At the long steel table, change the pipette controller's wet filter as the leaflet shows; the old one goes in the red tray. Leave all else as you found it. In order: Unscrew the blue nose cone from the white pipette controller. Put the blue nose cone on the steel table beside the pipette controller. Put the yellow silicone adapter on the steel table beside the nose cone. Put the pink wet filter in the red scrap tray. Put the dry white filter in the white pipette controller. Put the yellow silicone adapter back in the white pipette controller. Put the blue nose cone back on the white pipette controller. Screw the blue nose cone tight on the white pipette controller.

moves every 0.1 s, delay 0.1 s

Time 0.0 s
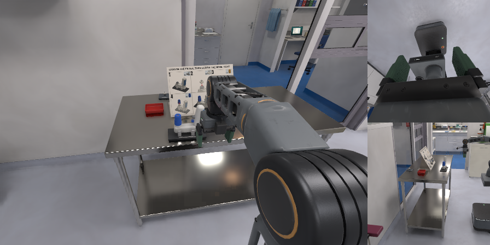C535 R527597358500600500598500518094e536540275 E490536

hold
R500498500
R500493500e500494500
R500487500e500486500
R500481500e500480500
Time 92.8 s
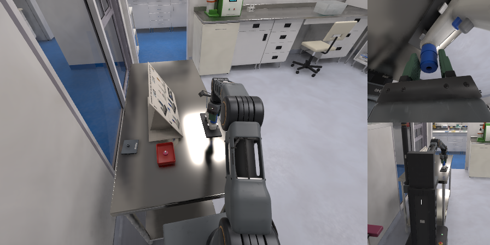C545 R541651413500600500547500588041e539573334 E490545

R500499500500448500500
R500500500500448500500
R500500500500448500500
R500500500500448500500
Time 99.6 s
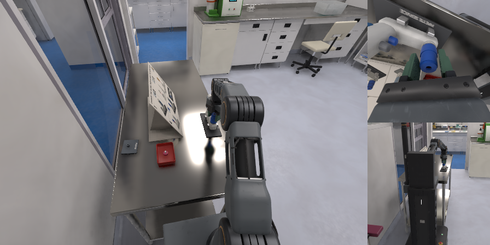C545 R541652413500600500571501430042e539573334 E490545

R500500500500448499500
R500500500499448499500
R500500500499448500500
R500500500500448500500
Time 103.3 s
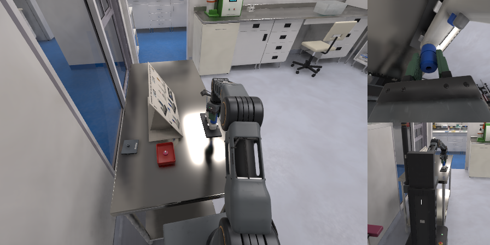C545 R541652413500600500573501568032e539574334 E490545

R501500500500552500500
R501500500500552500500
R501500500500553499500
R501500500500553499500
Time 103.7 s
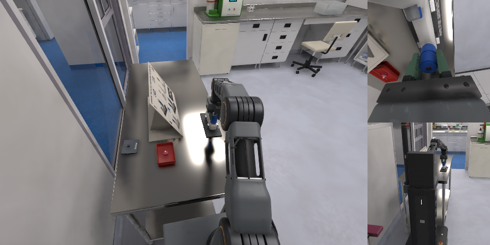C545 R541652413499600500600501497032e539574334 E490545

R501500500500552500500
R500500500500552500500
R500500500500552499500
R500500500500552499500
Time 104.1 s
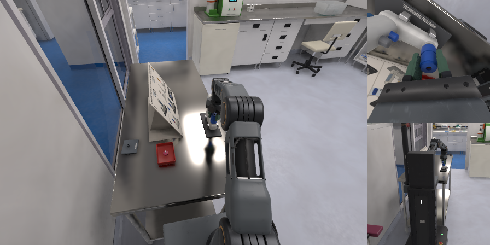C545 R541652413499600500568500427032e539573334 E490545

R501500500500553500500
R501500500500552500500
R500500500500552499500
R500500500500552499500
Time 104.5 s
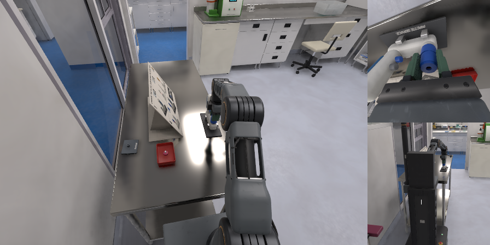C545 R542652413499600500497500400032e539573334 E490545

R500500500500553500500
R500500500500553500500
R500500500500552500500
R500500500500552500500
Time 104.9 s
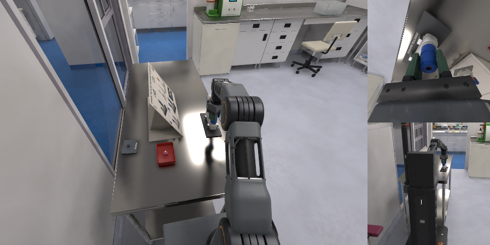C545 R541652413500600500427500431032e539573334 E490545

R500500500500549500500
R500500500500531500500
R500500500500511500500
hold
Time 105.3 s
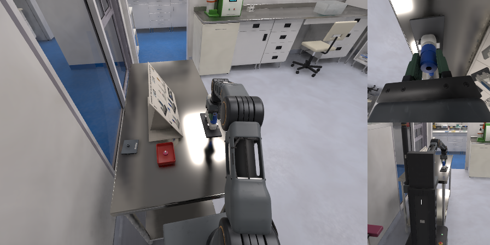C545 R541652413500600500402500481032e539573334 E490545

hold
R500500500500500500514
R500500500500500500509
hold
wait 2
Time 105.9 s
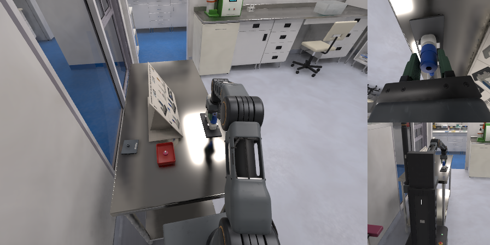C545 R541652413500600500402500481044e539573334 E490545

hold
R500500500500496500500
R500500500500477500500
R500500500500456500500
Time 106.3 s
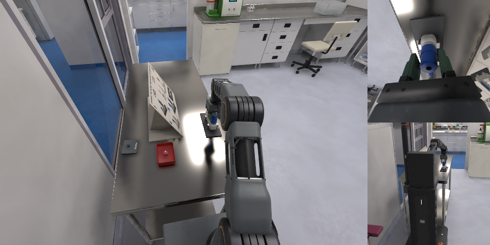C545 R541652413500600500403500475041e539573334 E490545

R500500500500446500500
R500500500500444500500
R500500500500444500500
R500500500500444500500
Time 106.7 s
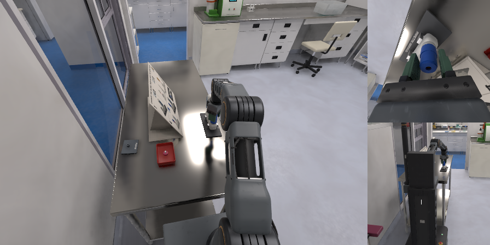C545 R541652413500600500450500413041e539573334 E490545

R500500500500444500500
R500500500500444500500
R500500500500445500500
R500500500500445499500
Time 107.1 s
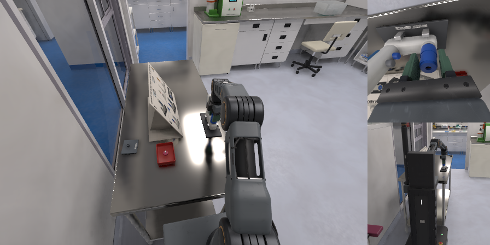C545 R541652413500600500531501405041e539573334 E490545

R500500500500444499500
R500500500499444500500
R500500500499444500500
R500500500500444500500
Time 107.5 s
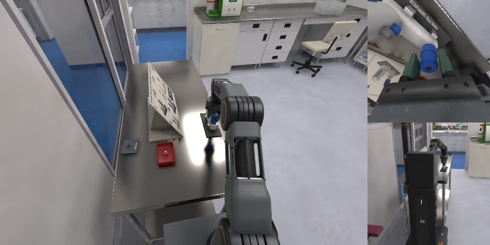C545 R541652413500600500591500458041e539573334 E490545

R500499500500444500500
R500499500500445500500
R500500500500445500500
R500500500500444500500
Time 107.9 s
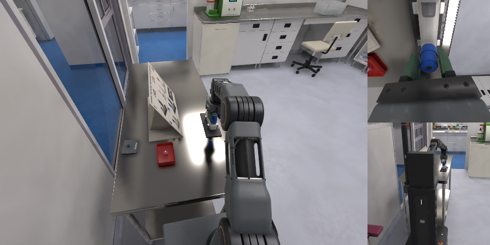C545 R541652413500600500592500540041e539573334 E490545

R500500500500444500500
R500500500500444499500
R500500500500445499500
R500500500499444500500
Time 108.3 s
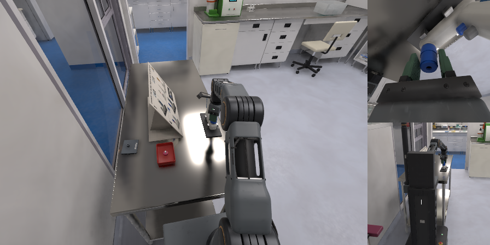C545 R541652413500600500532500595041e539573334 E490545

R500500500499444500500
R501500500500444500500
R500500500500444500500
R500500500500444500500
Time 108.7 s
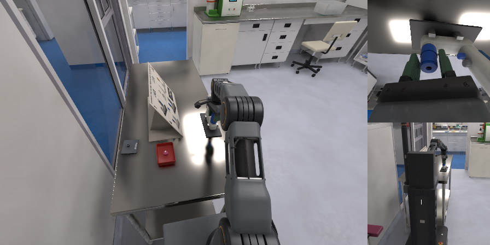C545 R541652413500600500451500587041e539573334 E490545

R500500500500445500500
R500500500500448500500
R500500500500467500500
R500500500
